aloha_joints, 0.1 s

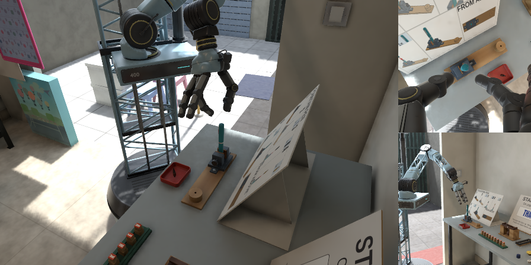R joints -90 53 -91 140 89 47 22, 553 135 210, 44 1 -90, 14 -99 6, 37, tips 0 -31 175, 30 111 168, 0 29 178, -30 112 166. Torso joints 509. Camera 1247 -182 638, -77 28 -57, 36 93 -2
[-1.567, 0.929, -1.592, 2.448, 1.551, 0.828, 0.385, 0.24, 0.000, -0.031, 0.175, 0.030, 0.111, 0.168, 0.000, 0.029, 0.178, -0.030, 0.112, 0.166, 0.509]

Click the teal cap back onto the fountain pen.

[-1.650, 0.923, -1.712, 2.455, 1.436, 0.868, 0.461, 0.37, 0.000, -0.043, 0.176, 0.030, 0.122, 0.159, 0.000, 0.039, 0.178, -0.030, 0.123, 0.158, 0.509]
